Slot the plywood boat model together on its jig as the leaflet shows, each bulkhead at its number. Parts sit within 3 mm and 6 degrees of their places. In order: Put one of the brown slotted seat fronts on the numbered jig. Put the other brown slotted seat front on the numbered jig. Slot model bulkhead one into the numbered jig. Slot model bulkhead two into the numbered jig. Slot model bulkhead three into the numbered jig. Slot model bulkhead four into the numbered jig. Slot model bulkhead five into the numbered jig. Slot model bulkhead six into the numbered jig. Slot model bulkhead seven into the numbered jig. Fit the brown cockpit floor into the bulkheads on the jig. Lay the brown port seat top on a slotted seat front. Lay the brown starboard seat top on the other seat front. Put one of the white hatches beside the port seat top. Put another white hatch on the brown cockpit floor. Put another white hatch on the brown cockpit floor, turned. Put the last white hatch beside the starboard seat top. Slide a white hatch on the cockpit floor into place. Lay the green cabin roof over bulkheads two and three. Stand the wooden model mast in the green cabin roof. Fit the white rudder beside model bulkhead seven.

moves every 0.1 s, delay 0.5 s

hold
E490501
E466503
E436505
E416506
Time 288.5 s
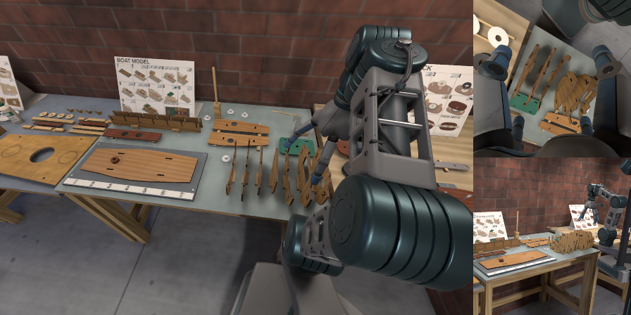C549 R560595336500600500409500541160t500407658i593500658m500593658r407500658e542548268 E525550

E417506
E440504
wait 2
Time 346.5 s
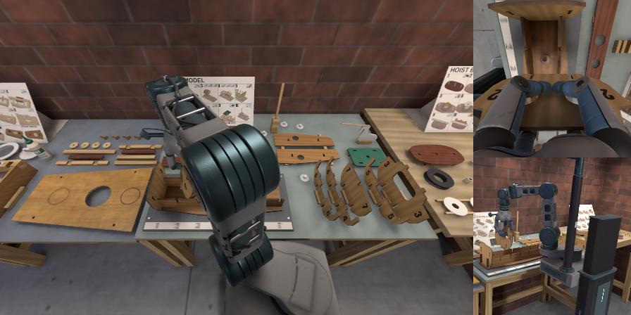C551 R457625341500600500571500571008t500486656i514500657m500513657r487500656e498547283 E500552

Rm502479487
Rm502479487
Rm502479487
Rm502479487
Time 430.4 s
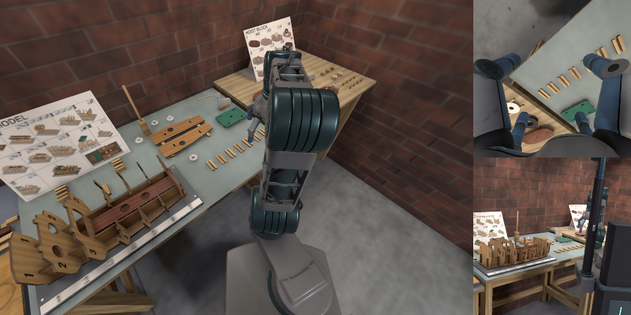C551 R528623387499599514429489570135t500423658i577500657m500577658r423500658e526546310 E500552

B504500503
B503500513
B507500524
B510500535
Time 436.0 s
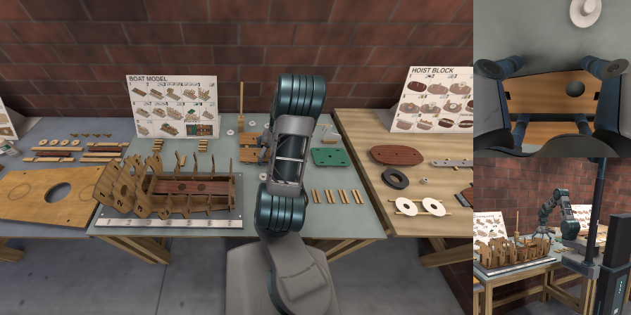C551 R541669391501600500430500572124t500429658i572500657m500572658r428500658e534557337 E500552

Rt500505500
Rt500505500
Rt500505500
Rt500505500
Rt500505500
Rt500505500
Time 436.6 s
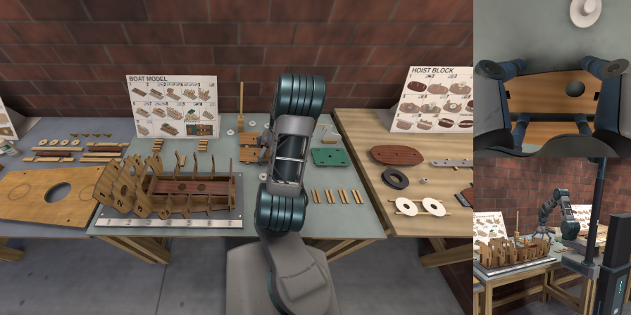C551 R542669391501600500430500572119t500436658i572500657m500573658r428500658e534557337 E500552

Rt500503500i493500501m500494501r506500501
Rt500508499i484500501m500484501r516500501
Rt500513498i475500500m500474500r525500500
Rt500514497i476500499m500474499r525500499
Rt500514498
Rm500476500
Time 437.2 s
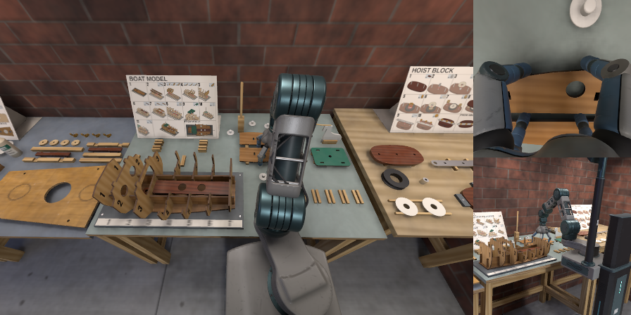C551 R542669391501600500430500572109t500443658i569500658m500572658r430500658e534557337 E500552

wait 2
R500491500
R500481499
R498476498
R496477497
R492476496
R488474493
R482470489500500501500
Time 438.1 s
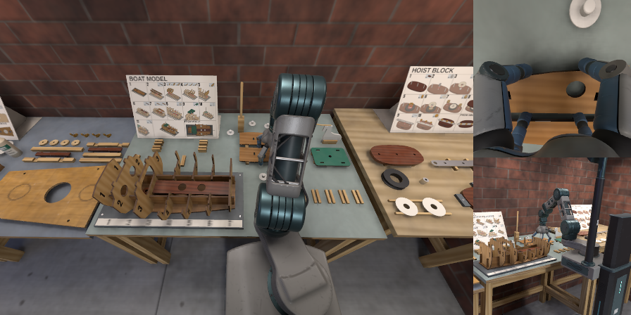C551 R541667391500600500430500572107t500444657i568500658m500571658r431500658e533555334 E500552

R477468485
R471467482499500501500
R467467478e481492469
R463471475
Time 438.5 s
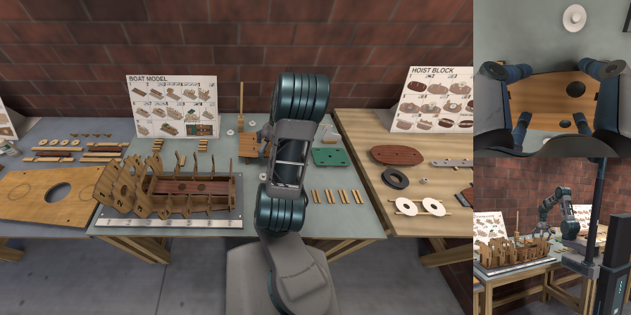C551 R539657389501600500430500572107t500444657i568500658m500571658r431500658e531552327 E500552

R461475472
R460481471
R459485470
R458489469499499500500
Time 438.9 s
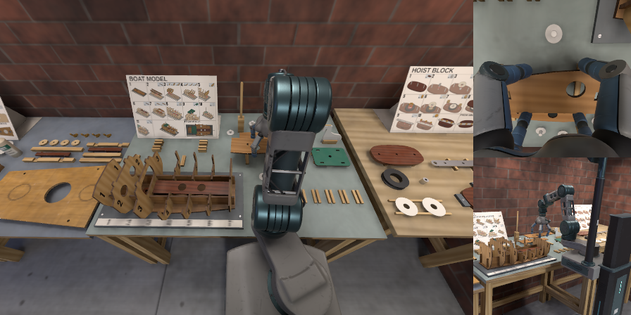C551 R529643383499600500430499572107t500444657i568500658m500571658r431500658e525548315 E500552

R458492467i478501499m499476499r523501499
R458494467i478501499m499476499r523501499
R459496466i478501499m499476499r523501499
R460497465500499499500i478501499m499477500r523501499
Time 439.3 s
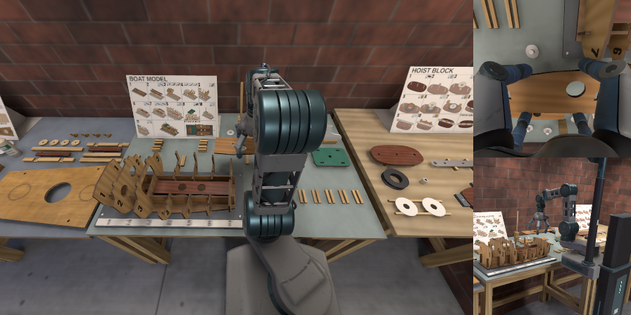C551 R512634371499600500430499572107t500444657i568500658m500571658r431500658e518546301 E500552

R460498465i478501499m499477500r523501499
R460499464i478501499m498477500r523501499
R462499464i478501499m498476500r523501499
R464500463i478501499m498476499r523501499
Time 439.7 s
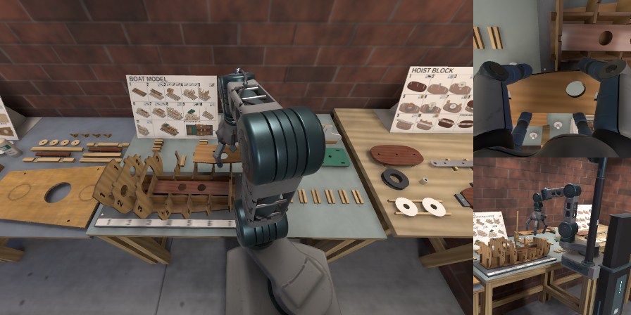C551 R495631357500600500430500571107t500444657i568500658m500571658r431500658e514546289 E500552

R466503465i478501499m498476499r523501499
R469508473500499501500i478501499m498476500r523501499
R474512482t500513499i478501499m498477500r523501499
R484510491i478501499m498477500r523501499
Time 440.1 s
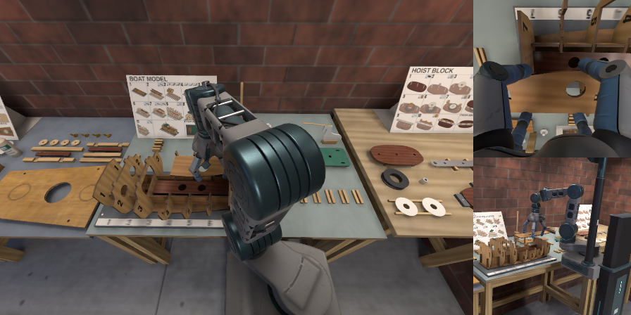C551 R478630342501600500430501571107t500444657i568500658m500571658r431500658e511546280 E500552

R493506497i478501499m498476500r523501499
Rt500513498i478501499m498476499r523501499
Ri478501499m498476499r523501499
Ri478501499m498476499r523501499
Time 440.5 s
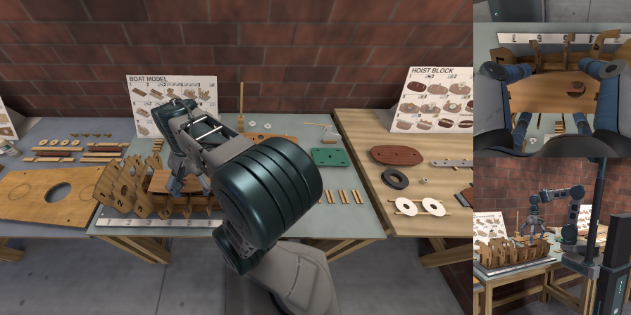C551 R465632329501600501429500571107t500444657i568500658m500571658r431500658e508546277 E500552

Ri478501499m498477500r523501499
Ri478501499m498477500r523501499
R498501500500499497500i478501499m498476499r523501499
R495504499500499493500i478501499m498477499r523502499
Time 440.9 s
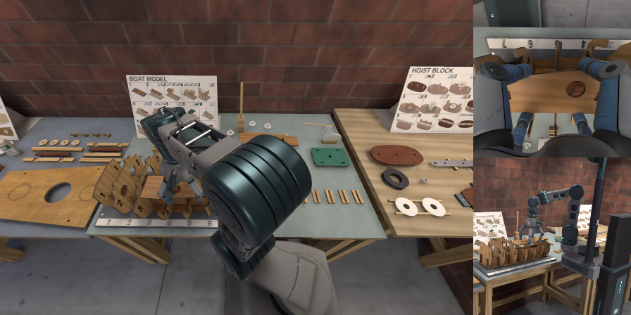C551 R461635328500600500429500570107t500444657i568500658m500571658r431500658e507546277 E500552

R493508494500500491500i478501499m498477499r523502499
R493513487500501493500i478501499m498477500r523502499
R494516486500500496500i478501499m498477500r523502499e486501497
R497517491500500499500i478501499m498476500r523502499
R500518496500500503500i478501499m497476500r523502499
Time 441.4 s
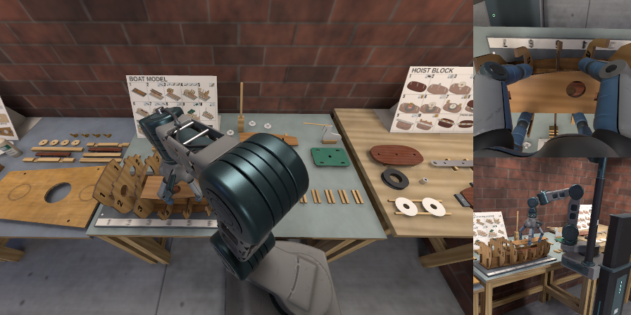C551 R461635327505600500428503570107t500444657i568500658m500571658r431500658e505546279 E500552

R502517497500500507500i478501499m497476500r523502499
R502513497500500509500i478501499m497476500r523502499
R501509497500500507500i478502499m497476500r523502499
R501506499500500504500i478502499m497476500r523502499
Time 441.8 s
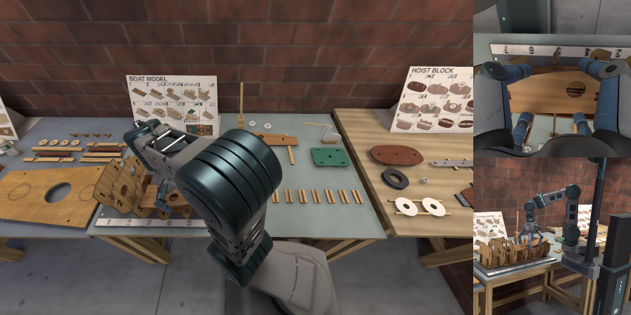C551 R459642323512599500429509570107t500444657i568500658m500571658r431500658e499546279 E500552

R501504500i478502499m497476500r523502499
R501502500i478502499m497476500r523502499
Ri478502499m497476500r523502499
R500500500i478502499m497477500r523502499
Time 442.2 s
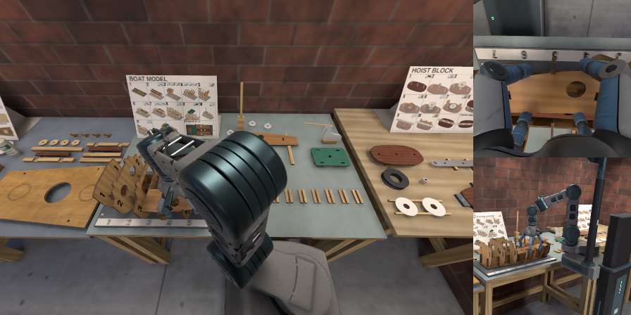C551 R459648322502600500429502570107t500444657i568500658m500571658r431500658e502546278 E500552

Ri478502499m497477500r523502499
Ri478502499m497477500r523502499
Ri478502499m497477500r522502499
Ri478502499m497477500r522502499
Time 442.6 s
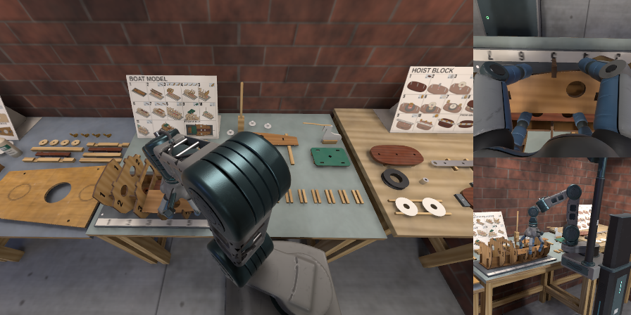C551 R459649322501600500429501570107t500444657i568500658m500571658r431500658e502546278 E500552

R500501499500500501500i478502499m497477500r523502499
R500502499i478502499m497477500r523502499
R500503500i478502499m497477500r523502499
R500503501i478502499m497477500r523502499
R500503500i478502499m497477500r523502499
Ri478502499m497477500r523502499
Ri478502499m497477500r523502499
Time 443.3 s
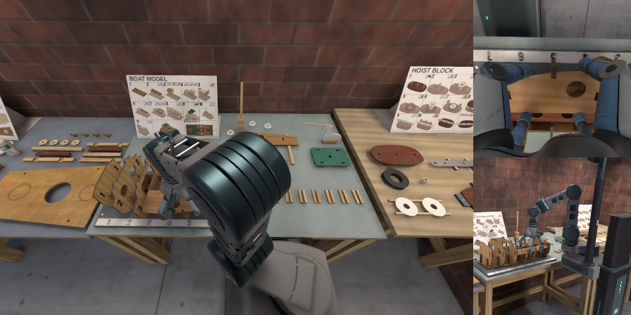C551 R459649321500600500429500570107t500444657i568500658m500571658r431500658e502546278 E500552

Ri478502499m497477500r523502499
Ri478502499m497477500r523502499
Ri478502499m497477500r523502499
R501501500t500512499i479502499m497477500r523502499
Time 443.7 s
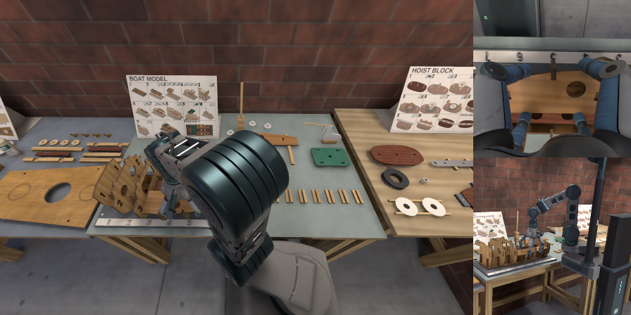C551 R459651321500600500429500570107t500444657i568500658m500571658r431500658e501546279 E500552

R501502500i479502499m497477500r523502499
R501503500i479502499m496477500r523502499
R500503500i479502499m496477499r523502498
R500503500i479502499m496476499r523502498
Ri479502499m496476500r523502499
Ri479502499m496477499r522502499
Ri479502499m496477499r522502499
Ri479502499m496477499r523502499
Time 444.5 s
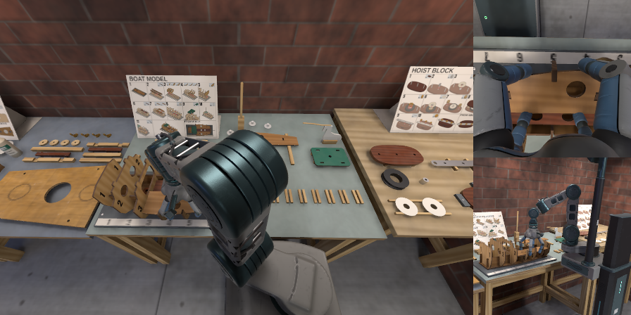C551 R459652321500600500429500570107t500444657i569500658m500571658r431500658e501546279 E500552

Rt500509499i484501500m497483500r517502500
Rt500503499i495500500m499494500r506501500
Rt500499500i501500500m500501500r499500500
Rt500497500i503500500m500503500r497500500
Rt500495500i505500500m500505500r495500500
Rt500478500i514500500m500514500r487500500
Ri514500500m500515500r486500500
Rt500487500i507500500m500507500r494500500
R500498501i497500500m500497500r503500500
R500488500i493500500m500491500r507500500
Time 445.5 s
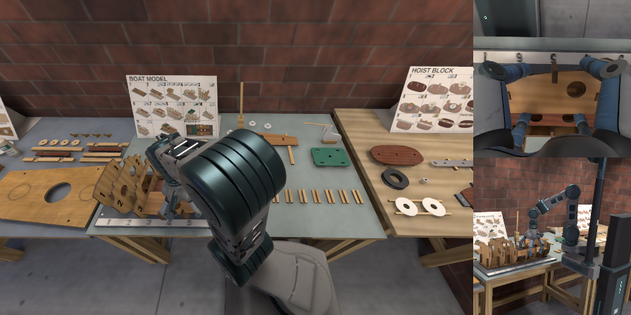C551 R459652321500600500429500570114t500441657i572500658m500574658r428500657e501546279 E500552

R501477500t500501500m500492500r505500500
R501471501
R501471503
R503470507
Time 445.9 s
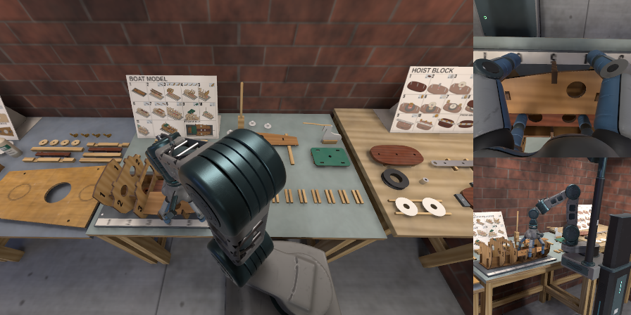C551 R459652321500600500429500570143t500422658i582500658m500585658r419500658e501546279 E500552

R506469512
R513475525499501499500
R520484538499502499500
R526493546
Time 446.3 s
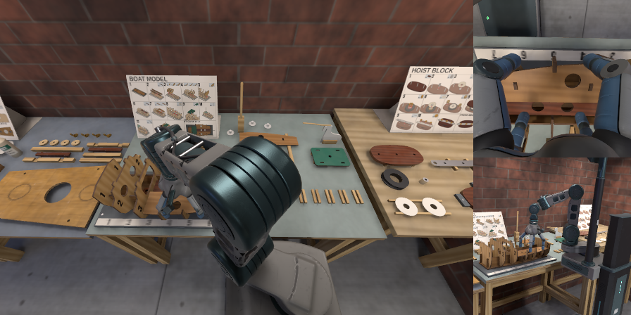C551 R459641322500600500429500570135t500423658i577500658m500577658r423500658e505546275 E500552

R530497546500502500500
R532500545500502500500
R533502544500502499500
R533504544
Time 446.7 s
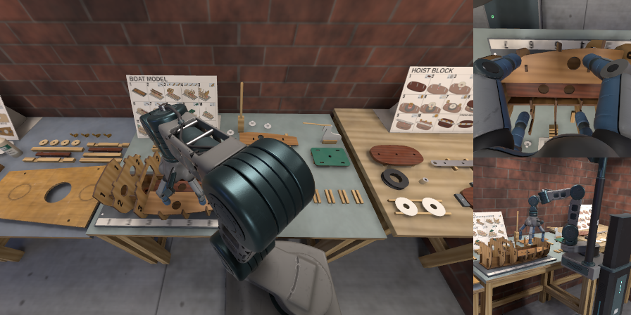C551 R464631332500600499430501571135t500423658i577500658m500577658r423500658e508546278 E500552

R533505543500501500500
R534506543
R535508542501502500500
R535509541501502500500e506505532
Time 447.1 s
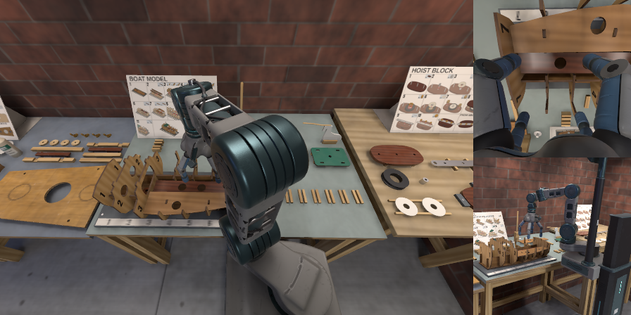C551 R477631351501600498431502573135t500423658i577500658m500577658r423500658e509546290 E500552

R536510540
R536511540500501500500
R537512539
R537513538501501500500
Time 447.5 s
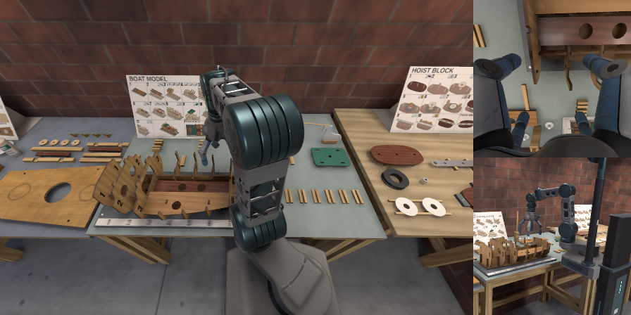C551 R491633369500600498432502574135t500423658i577500658m500577658r423500658e511547304 E500552

R538513537
R539513536
R539514535501501500500
R539515534
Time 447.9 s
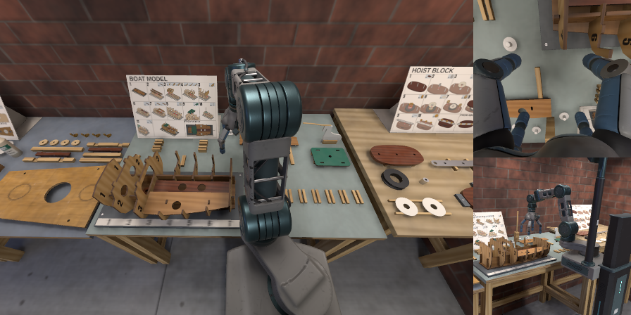C551 R506638385500600497433502575135t500423658i577500658m500577658r423500658e516550319 E500552

R540515534
R541516533502500500500
R538516531
R525510520
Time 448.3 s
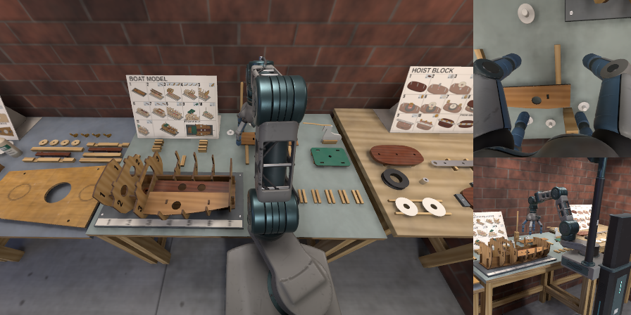C551 R522643401500600498434502575135t500423658i577500658m500577658r423500658e524556334 E500552

R511504509
hold
hold
hold
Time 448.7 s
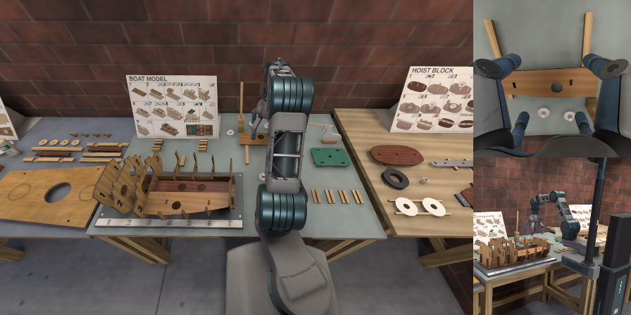C551 R539650415500600499434501575135t500423658i577500658m500577658r423500658e534564347 E500552

R500513500
R500526500
R500532500
R500529501501501500500
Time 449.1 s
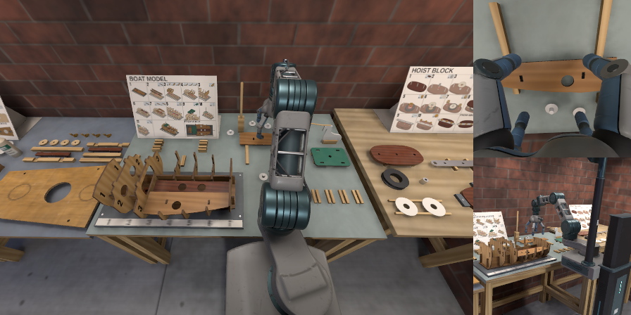C551 R542651417500600499434501575135t500423658i577500658m500577658r423500658e536566348 E500552

R500526500
R500522500
R500515500
R500507499
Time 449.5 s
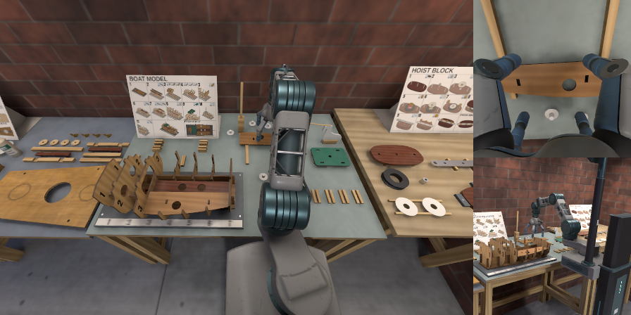C551 R542660417500600499434501575135t500423658i577500658m500577658r423500658e536568350 E500552

R500502500
hold
hold
hold
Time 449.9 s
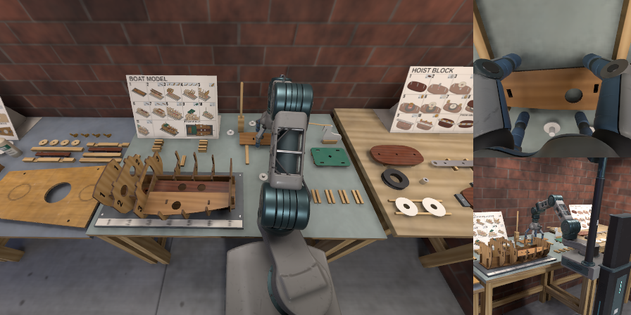C551 R542669417500600500435500576135t500423658i577500658m500577658r423500658e536571353 E500552

Rt500505500i496500500m500496500r505500500
hold
Rt500505500i496500500m500496500
Rt500505500i496500500m500496500r505500500
Rt500505500i496500500m500496500r505500500
Rt500505500i501500500m500496500
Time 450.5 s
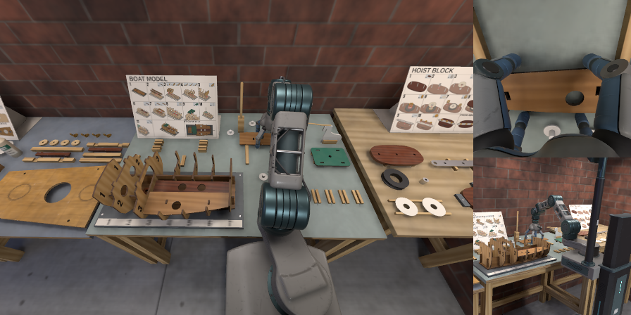C551 R542669417500600500435500576133t500424658i576500658m500576658r424500658e536571353 E500552

Rt500505500i501500500m500501500r505500500
Rt500505500r505500500
Rt500505500r505500500
Rt500505500r505500500
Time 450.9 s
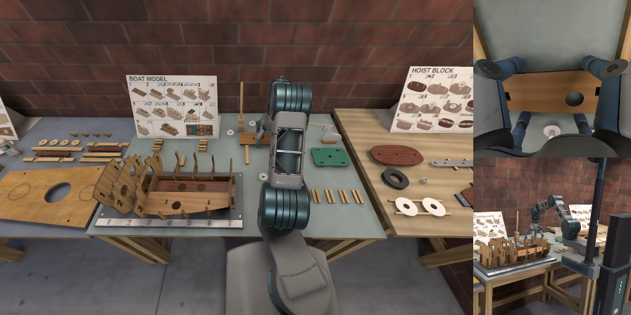C551 R542669417500600500435500576122t500431657i573500658m500572658r430500658e536571353 E500552

Rt500501500i499500500m500498500r501500500
Rt500506500i489500501m500489501r510500500
Rt500512500i480500501m500480501r519500499
Rt500516499i475500500m500475500r525500498
Ri477500500
hold
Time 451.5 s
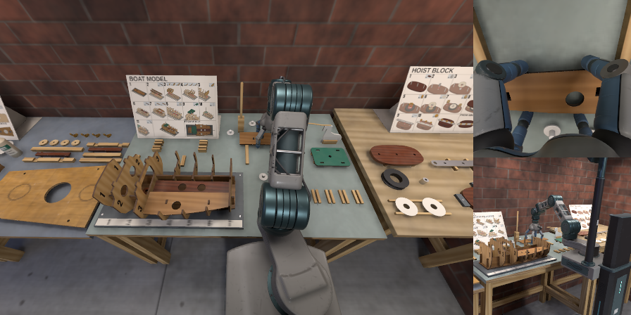C551 R542669417500600500435500576117t500437657i573500658m500573658r435500658e536571353 E500552

Rr523500497
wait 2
R500490500
R499481499
R494478496
R488480492
R481481488
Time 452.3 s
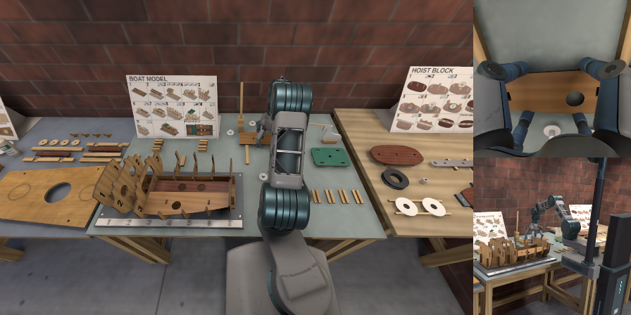C551 R542669417500600500435500576112t500439658i570500658m500570658r438500658e536571353 E500552

R476481484499500500500e482487483
R469480479
R464478476499500500500
R462476473499500500500i479499499m499478499r523499497
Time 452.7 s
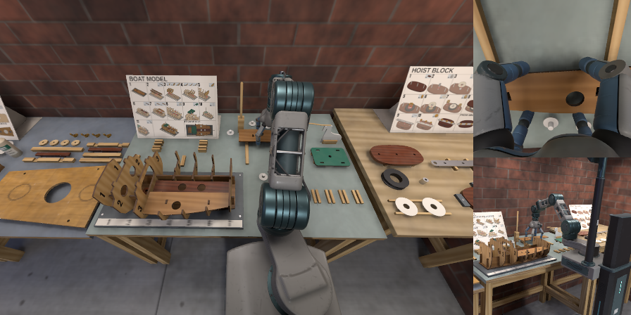C551 R539662416500600500435500576112t500439658i570500658m500570658r438500658e534567350 E500552

R461474472i479499499m499478499r523499497
R459474471i479499499m499478499r523499497
R459474470i479499500m499478500r523499498
R460476468i479499500m498478500r523499498
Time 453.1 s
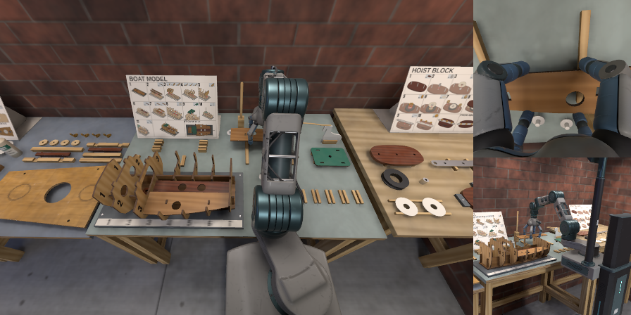C551 R527653407500600500435500576112t500439658i570500658m500570658r438500658e526561341 E500552

R460478467i479499500m498478500r523499498
R460482466i479498499m498478499r523498497
R459485465i479498499m498478499r523498497
R459488464i479498499m498478499r523498497
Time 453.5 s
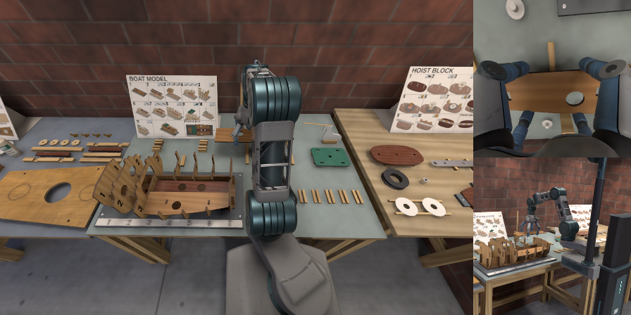C551 R510642395500600500435500576112t500439658i570500658m500570658r438500658e518554328 E500552

R459490463i479498500m498478500r523498498
R460493461i479498500m498478500r523498498
R461495460500499500500i479498500m498478500r523498498
R463496461i479498500m498478500r523498498
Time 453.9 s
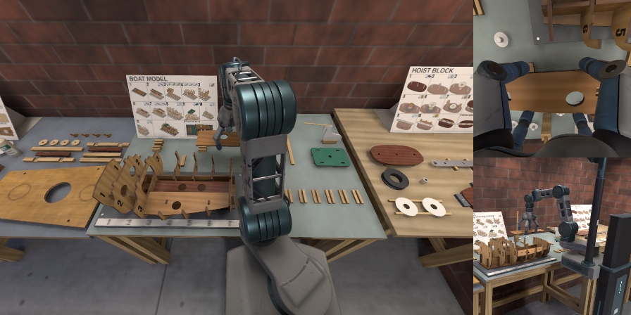C551 R493635381500600500435500576112t500439658i570500658m500570658r438500658e511549314 E500552

R465498463i479498500m498478500r523498498
R468505470i479498500m498478500r523498498e487500482
R473510478500500500500i479498500m498478500r523498498
R483509489i479498500m497478500r523498498
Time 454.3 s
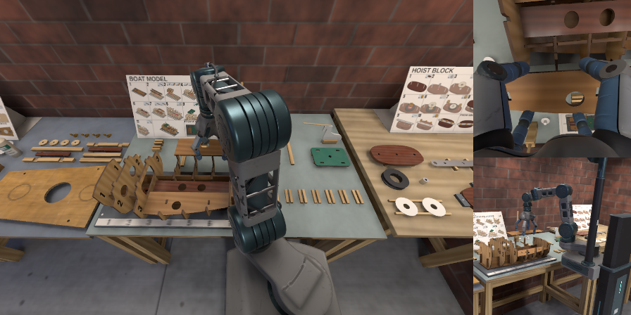C551 R477631365500600500435500576112t500439658i570500658m500570658r438500658e506547302 E500552

R493505496i479498500m497478500r523498498
Ri479497500m497478500r523498498
Ri479497500m497478500r523498498
Ri479497500m497478500r523497498
